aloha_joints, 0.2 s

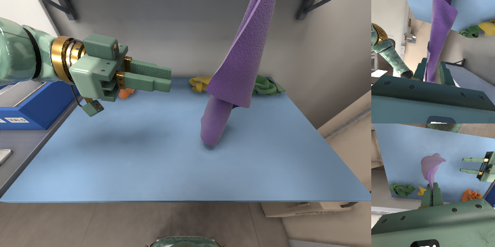R joints 161 13 -98 61 -115 158 -33, 495 -91 1196, 1 0 -100, -34 94 0, 3. L joints 120 61 -86 129 148 -30 148, 454 40 1041, 7 -97 -24, 100 7 0, 32. Torso joints 141. Base. Head 0 50. Camera 241 0 1165, 64 0 -77, 0 -100 0
[2.095, 1.056, -1.505, 2.258, 2.590, -0.526, 2.588, 0.29, 2.808, 0.226, -1.707, 1.063, -2.000, 2.755, -0.583, 0.03, 0.141, 0.000, 0.000, 0.000, -0.001, 0.873]

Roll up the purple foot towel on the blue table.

[2.015, 0.930, -1.494, 2.237, 2.569, -0.417, 2.489, 0.29, 2.802, 0.228, -1.703, 1.067, -2.001, 2.752, -0.576, 0.01, 0.142, 0.000, 0.000, 0.000, -0.001, 0.872]
